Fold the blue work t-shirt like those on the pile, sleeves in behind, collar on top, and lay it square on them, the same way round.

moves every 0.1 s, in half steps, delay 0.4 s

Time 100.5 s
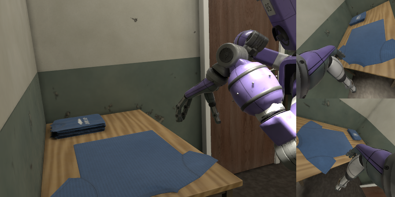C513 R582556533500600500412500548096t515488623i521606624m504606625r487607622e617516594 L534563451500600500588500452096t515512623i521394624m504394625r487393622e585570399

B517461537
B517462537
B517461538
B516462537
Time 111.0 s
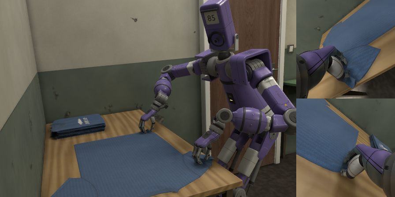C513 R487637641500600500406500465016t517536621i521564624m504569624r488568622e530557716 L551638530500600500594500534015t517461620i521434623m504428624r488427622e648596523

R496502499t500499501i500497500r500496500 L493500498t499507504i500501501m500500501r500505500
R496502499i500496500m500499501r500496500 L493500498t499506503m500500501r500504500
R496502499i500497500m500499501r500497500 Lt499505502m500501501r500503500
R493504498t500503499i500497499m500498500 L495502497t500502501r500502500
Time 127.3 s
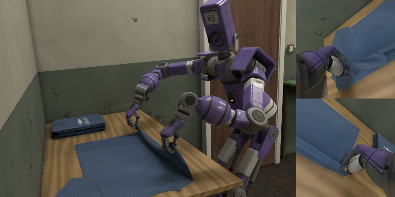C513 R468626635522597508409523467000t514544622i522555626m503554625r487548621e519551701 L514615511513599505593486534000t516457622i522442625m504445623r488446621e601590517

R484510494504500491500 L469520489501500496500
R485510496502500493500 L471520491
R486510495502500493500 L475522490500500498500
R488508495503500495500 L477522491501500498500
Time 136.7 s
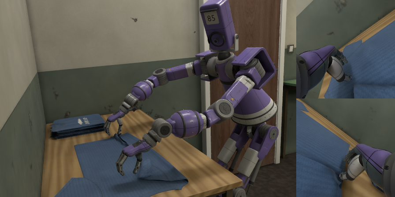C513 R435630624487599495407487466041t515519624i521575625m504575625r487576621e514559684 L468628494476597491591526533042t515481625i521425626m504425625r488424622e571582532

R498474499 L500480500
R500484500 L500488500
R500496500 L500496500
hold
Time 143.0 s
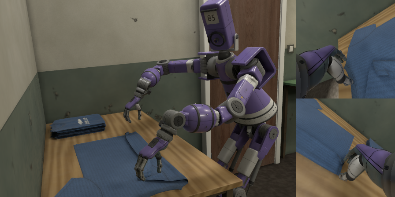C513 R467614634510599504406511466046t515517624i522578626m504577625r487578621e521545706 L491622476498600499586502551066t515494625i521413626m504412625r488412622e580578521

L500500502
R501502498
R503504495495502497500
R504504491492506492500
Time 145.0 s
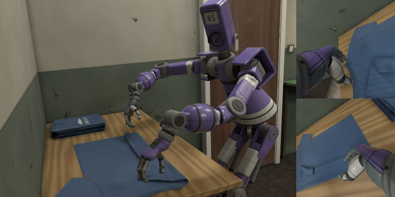C513 R470608605538548421427568506046t515517624i522578626m504577625r487578621e517550697 L493623475500600500586500551066t515494625i521413626m504412625r488412622e580577520

R446418466425558417500e503538485
R439432488423556410500e505542486
R432452508424556405500e509546487
R432482525427552400500e511548487
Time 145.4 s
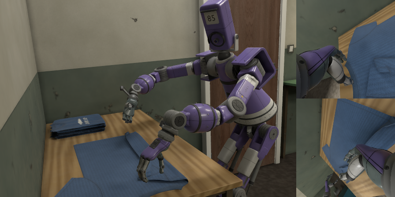C513 R462590588506489401468594487046t515517624i522578626m504577625r487578621e516557693 L493623475500600500586500551066t515494625i521413626m504412625r488412622e580577520

R436508534426548397500e514548488
R446536540427546392500
R462556540433540393500
R478570536433536393500
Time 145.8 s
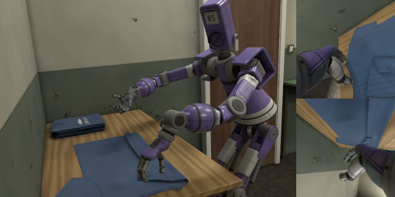C513 R443573586438455436517572433046t515517624i522578626m504577625r487578621e518567689 L493622475500600500586500551066t515494625i521413626m504412625r488412622e580577520

R493582531434536390500e520548489
R511588518436534388500e521548483
R522586505442536388500e516542472
R521564493461536405500e506528457
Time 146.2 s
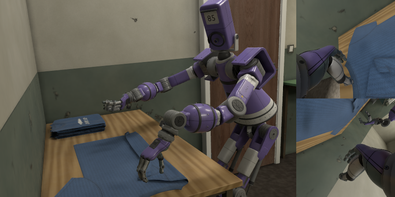C513 R432582595404494474525515404046t515517624i522578626m504577625r487578621e520574687 L493623475500600500586500551066t515494625i521413626m504412625r488412622e580577520

R517544486478534425500e500518449
R513526485490532443500e495508446
R512518489497530453500e494502448
R512512491500530459500e494498448
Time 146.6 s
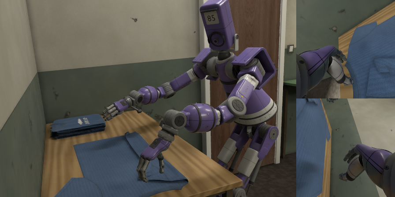C513 R434603600424563485485461409046t515517624i522578626m504577625r487578621e524584683 L493622475500600500586500551066t515494625i521413626m504412625r488412622e580577520

R513510493501530463500e495496452
R517508494502528467500e496496458
R519508495503524470500e497496464
R517506496502522475500e500496467
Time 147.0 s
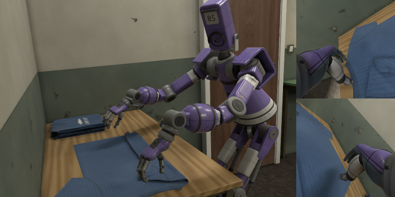C513 R439612597460591491445468423046t515517624i522578626m504577625r487578621e523586672 L493623475500600500586500551066t515494625i521413626m504412625r488412622e580577520

R516504496501520479500e499494471
R516502496502516483500e499496478
R512502497503512487500e500496484
R508502498502508491500e499498488
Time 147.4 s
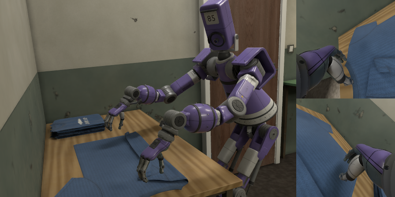C513 R443614596484599498424486437046t515517624i522578626m504577625r487578621e522585663 L493623475500600500586500551066t515494625i521413626m504412625r488412622e580577520

R504500499
R502502500500500498500
hold
hold
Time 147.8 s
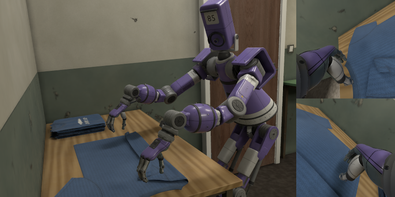C513 R447615596498600500415498447046t515517624i522578626m504577625r487578621e522585658 L493623475500600500586500551066t515494625i521413626m504412625r488412622e580577520

B501500499
B509502496
B521503491
R495504497 B533505485
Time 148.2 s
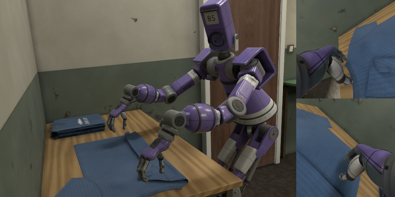C513 R448615596500600500414500448046t515517624i522578626m504577625r487578621e522585657 L493623475500600500586500551066t515494625i521413626m504412625r488412622e580577520

B544507480
B553508476
B559508474
B562508473
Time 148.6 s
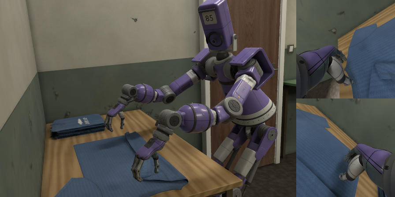C513 R443615596500600500414500450046t515517624i522578626m504577625r487578621e519585656 L485622475500600500587500550066t515494625i521413626m504412625r488412622e575577519

B562509473
B558508474
B552507476
B543506480
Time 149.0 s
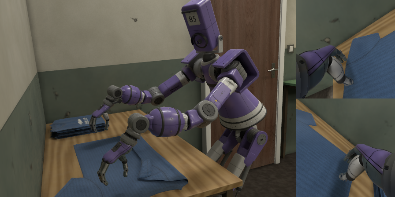C513 R419615598500600500410500456046t515517624i522578626m504577625r487578621e502585652 L453622474500600500590500543066t515494625i521413626m504412625r488412622e548577511

B533505485
B520503491
B508502496
hold
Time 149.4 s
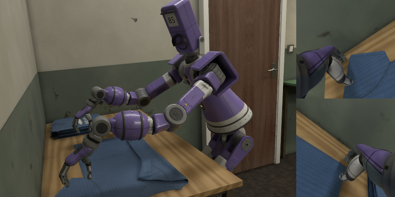C513 R395615601500600500407500463046t515517624i522578626m504577625r487578621e481585650 L419623475500600500593500536066t515494625i521413626m504412625r488412622e516577505

hold
hold
hold
hold
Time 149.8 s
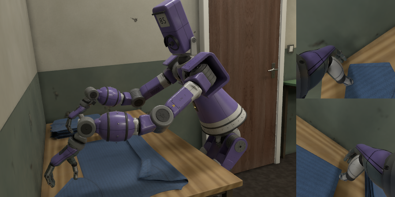C513 R388615603500600500406500466046t515517624i522578626m504577625r487578621e473585649 L409623476500600500594500534066t515494625i521413626m504412625r488412622e504577504

hold
hold
R500508500 L500506500
R500518500 L500512500
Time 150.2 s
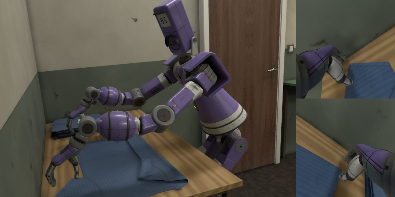C513 R389615603500600500406500466046t515517624i522578626m504577625r487578621e474585649 L410623476500600500594500534066t515494625i521413626m504412625r488412622e504577504

R500524500 L500516500
R498528500 L499518502
R499532502 L499522502
R499534502 L498524500
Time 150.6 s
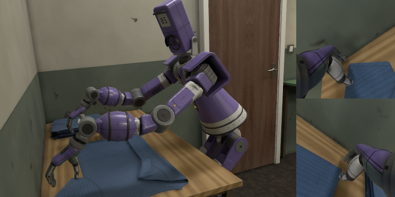C513 R389616603500600500406500466046t515517624i522578626m504577625r487578621e474585649 L410623476500600500594500534066t515494625i521413626m504412625r488412622e504578504

R498536500 L500526500
R498536500 L500524502
R499536502 L500524500
R500534502 L498524500
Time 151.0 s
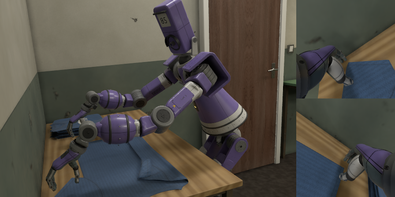C513 R389623603500600500406500466046t515517624i522578626m504577625r487578621e475587649 L410628476500600500594500534066t515494625i521413626m504412625r488412622e504578505

R500532502 L499520502
R499530502 L499520502
R498526500 L500518500
R500520500 L500512500500498500500
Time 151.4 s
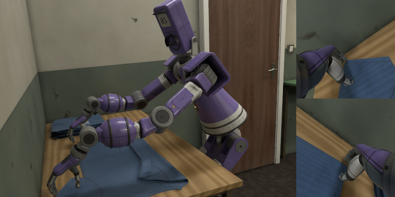C513 R388631604500600500406500466046t515517624i522578626m504577625r487578621e476588648 L410633476500600500594500534066t515494625i521413626m504412625r488412622e503579506

L500506500
Ri499500499
R500506500
Rt500499500
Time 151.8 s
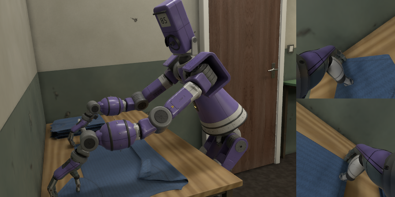C513 R388637604500600500406500466046t515517624i522578626m504577625r487578621e477590647 L409637477500600500594500534066t515494625i521413626m504412625r488412622e502580508

Rt500501500i500498500m500498500r500498500 L500502500t500498500i500502500m500503500r500503500
R502504501t501507499i500497500m500499500r500495500 L502502501t500496500m500501500r500506500
R505504503t501515498i500493500m500497500 L504502501t501487500i500507500m500504500
R505504503t502523495i500489498m500495499r500496500 L506502501t501479498i500511499m500506499r500504500
R504504501t502520496i500489498m500493499r500496500 L507502502t501478497i500513499m500508499r500503500
R504504501t501513497i500491498m500493499r500495500 L507502502t501481496i500513499m500510499r500507500
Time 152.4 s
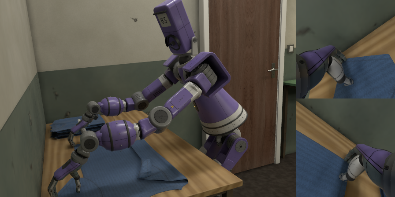C513 R388637604500600500406500465045t515517624i521577625m504577625r487578621e477590646 L409638477500600500594500535066t515494625i521413626m504413625r488412622e502580508

R505502503i500494499m500495500r500494500 L505500503i500510499m500510499r500510500
Rt500500501i500497500m500496500r500495500 L505500503t500497500m500508500r500510500
R504500501t499498502r500495500 L507500502t500502501i500502500r500507500
R505500503t499497502i500500501m500499501 L507500502t499506502i500499501m500501501r500503500
